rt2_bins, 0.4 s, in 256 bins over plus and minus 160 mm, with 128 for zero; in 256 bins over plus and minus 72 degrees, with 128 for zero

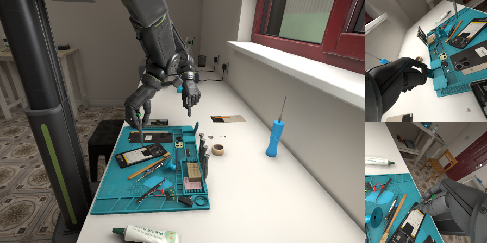R 217 -323 895, 2 -2 -100, -94 -34 -1, 3, tips 12 31 104, 20 46 106, 5 47 105, -8 34 52, -18 34 47. L 421 -119 842, -6 0 -100, -13 99 1, 0, tips 28 -65 79, 24 -89 104, 5 -33 54, -8 -32 49, -18 -31 46. Base. Camera 189 -866 1180, 25 86 -45, 96 -26 2

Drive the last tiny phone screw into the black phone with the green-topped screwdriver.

0 145 142 103 128 128 150 255 128 128 128 128 128 128 128 128 128 128 128 128 128 128 128 128 128 128 128 128 128 255 128 128 128 128 128 128 128 128 128 128 128 128 128 128 128 128 128 128
